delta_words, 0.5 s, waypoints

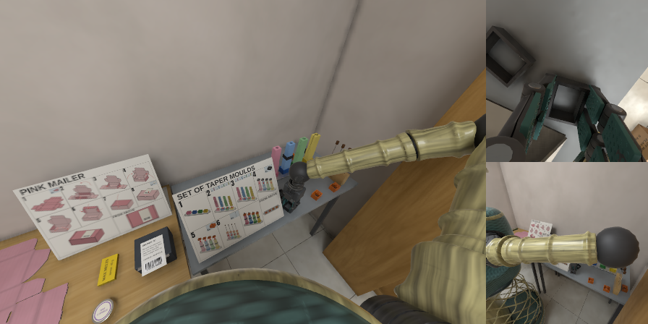R 228 696 455, 0 100 0, 66 0 -75, 37. Base. Camera 721, 0 67 74, 100 0 0

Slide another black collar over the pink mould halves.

R left 20 up 170 away 90 cw 8 close 6 B500500500
